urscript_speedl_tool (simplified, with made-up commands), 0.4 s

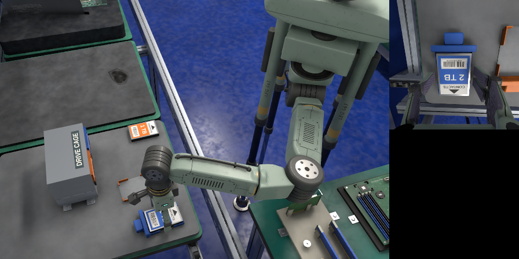R -85 956 524, 0 100 0, -35 0 94, 82. Base. Camera 1783, 1 74 67, 100 -1 0

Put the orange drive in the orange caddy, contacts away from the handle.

speedl(in_tool([-0.002, 0.001, -0.015, 0.00, 0.00, 0.00]), a=5)
rq_move(82)
set_base([0.000, 0.000, 0.000])
